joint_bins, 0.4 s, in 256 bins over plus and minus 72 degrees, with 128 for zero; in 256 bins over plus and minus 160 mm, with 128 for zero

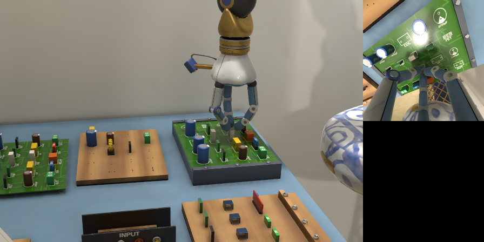R joints -27 24 -47 130 32 38 103, 394 -73 67, 0 4 -100, -83 -55 -2, 8, tips 0 -14 145, 8 5 144, -11 6 145. Torso joints 480. Base. Camera 604 848 455, -11 -92 -38, -99 11 1

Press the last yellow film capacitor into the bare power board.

132 138 127 106 129 144 130 34 128 124 129 134 131 129 124 131 129 128 128 128 128
